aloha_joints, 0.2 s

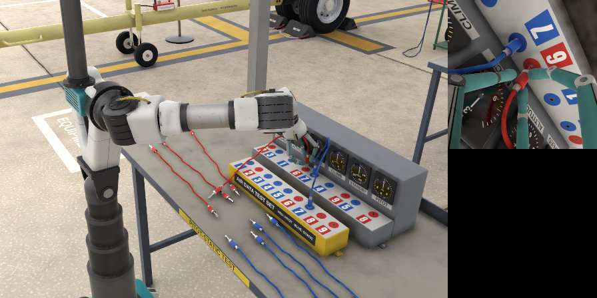R joints 105 45 -124 108 62 -54 -43, 700 -213 115, 46 0 -89, -42 88 -22, 20, tips 0 -16 200, 14 8 200, -14 9 200. Torso joints 379. Base. Camera -408 -1311 1020, 49 72 -49, 83 -56 1
[1.833, 0.777, -2.159, 1.880, 1.090, -0.939, -0.746, 0.11, 0.000, -0.016, 0.200, 0.014, 0.008, 0.200, -0.014, 0.009, 0.200, 0.379, 0.000, 0.000, 0.000]

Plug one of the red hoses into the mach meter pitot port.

[1.828, 0.757, -2.151, 1.846, 1.138, -0.945, -0.787, 0.12, 0.000, -0.017, 0.200, 0.015, 0.008, 0.200, -0.015, 0.008, 0.200, 0.383, 0.000, 0.000, 0.000]
